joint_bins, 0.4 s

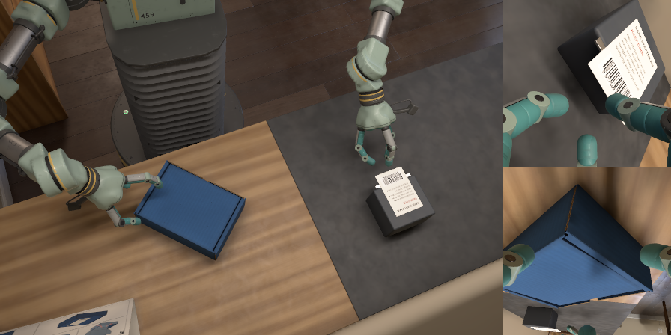R joints 85 42 -72 85 -101 95 37, 564 -155 950, 4 55 -84, -92 35 18, 96, tips 0 -56 146, 49 28 147, -48 28 147. L joints 112 72 -123 108 -147 52 51, 597 456 918, 76 10 -64, 64 8 76, 36, tips 0 26 147, 22 -13 147, -23 -13 147. Torso joints 275. Base. Camera 980 -70 2024, -36 16 -92, 26 96 6

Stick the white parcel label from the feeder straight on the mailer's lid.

128 128 128 128 128 128 128 171 128 128 128 128 128 128 128 128 128 119 113 133 102 142 115 124 66 128 128 128 128 128 128 128 128 128 128 128 128 128
